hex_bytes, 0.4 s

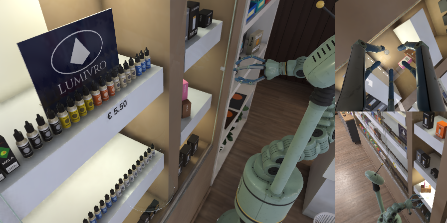R 364 616 1092, -82 34 46, -50 -3 -87, 70, tips 0 -41 192, 39 -13 192, 24 33 192, -25 34 191, -39 -13 192. Camera 2046, 0 63 78, 100 0 0

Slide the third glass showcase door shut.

8068077F18008008009D78008008008008008007FA80E7F4800800800800800800
